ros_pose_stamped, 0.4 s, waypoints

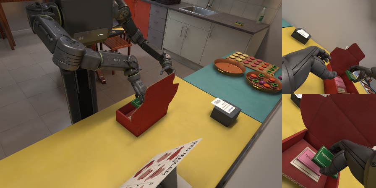R 476 68 127, -1 -1 -100, 99 11 -1, 51, tips 13 7 105, 18 70 105, 3 70 105, -10 70 102, -23 68 92. L 406 315 159, 24 -97 -7, -97 -24 1, 39, tips 12 -13 105, 18 -65 105, 4 -66 106, -10 -66 102, -23 -68 92. Base. Camera 979 -444 718, -56 56 -61, 66 75 8
right_pose: {position: {x: 0.4755, y: 0.0683, z: 0.1270}, orientation: {x: 0.668, y: 0.745, z: -0.006, w: 0.000}}
right_gripper: {position: 0.0505}
right_thumb: {thumb_x: 0.0130, thumb_y: 0.0069, thumb_z: 0.1047}
right_index: {index_x: 0.0176, index_y: 0.0701, index_z: 0.1055}
right_middle: {middle_x: 0.0033, middle_y: 0.0698, middle_z: 0.1053}
right_ring: {ring_x: -0.0100, ring_y: 0.0697, ring_z: 0.1018}
right_little: {little_x: -0.0228, little_y: 0.0677, little_z: 0.0918}
left_pose: {position: {x: 0.4056, y: 0.3154, z: 0.1587}, orientation: {x: 0.578, y: -0.448, z: 0.535, w: 0.422}}
left_gripper: {position: 0.0394}
left_thumb: {thumb_x: 0.0122, thumb_y: -0.0134, thumb_z: 0.1048}
left_index: {index_x: 0.0178, index_y: -0.0651, index_z: 0.1052}
left_middle: {middle_x: 0.0035, middle_y: -0.0658, middle_z: 0.1055}
left_ring: {ring_x: -0.0104, ring_y: -0.0660, ring_z: 0.1023}
left_little: {little_x: -0.0234, little_y: -0.0678, little_z: 0.0916}
base: {forward: 0.0000, left: 0.0000, turn_left: 0.000}

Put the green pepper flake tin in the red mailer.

right_pose: {position: {x: 0.4827, y: 0.0886, z: 0.1250}, orientation: {x: 0.666, y: 0.746, z: -0.003, w: -0.001}}
right_gripper: {position: 0.0359}
right_thumb: {thumb_x: 0.0131, thumb_y: 0.0209, thumb_z: 0.1037}
right_index: {index_x: 0.0175, index_y: 0.0637, index_z: 0.1056}
right_middle: {middle_x: 0.0035, middle_y: 0.0653, middle_z: 0.1050}
right_ring: {ring_x: -0.0107, ring_y: 0.0676, ring_z: 0.1024}
right_little: {little_x: -0.0228, little_y: 0.0681, little_z: 0.0918}
left_pose: {position: {x: 0.4054, y: 0.3142, z: 0.1592}, orientation: {x: 0.578, y: -0.449, z: 0.535, w: 0.422}}
left_gripper: {position: 0.0395}
left_thumb: {thumb_x: 0.0123, thumb_y: -0.0132, thumb_z: 0.1048}
left_index: {index_x: 0.0178, index_y: -0.0653, index_z: 0.1052}
left_middle: {middle_x: 0.0036, middle_y: -0.0655, middle_z: 0.1059}
left_ring: {ring_x: -0.0104, ring_y: -0.0662, ring_z: 0.1023}
left_little: {little_x: -0.0234, little_y: -0.0680, little_z: 0.0915}
base: {forward: 0.0001, left: 0.0004, turn_left: 0.000}
